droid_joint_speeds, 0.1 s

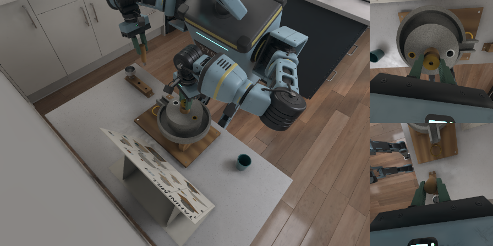R joints 131 57 -74 125 116 -93 -17, 383 -196 292, 0 26 -97, 100 0 0, 25. L joints 131 31 -87 114 104 -94 68, 422 93 224, 0 -1 -100, -27 -96 1, 35. Torso joints 387. Base. Camera 835 445 864, -44 -37 -82, -69 73 4

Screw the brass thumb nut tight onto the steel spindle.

[0.02, -0.01, 0.01, -0.02, 0.02, -0.02, 0.00, 0.82, -0.10, 0.00, 0.15, 0.01, -0.06, -0.11, -2.23, 0.73, -0.008, 0.000, 0.000, 0.00]
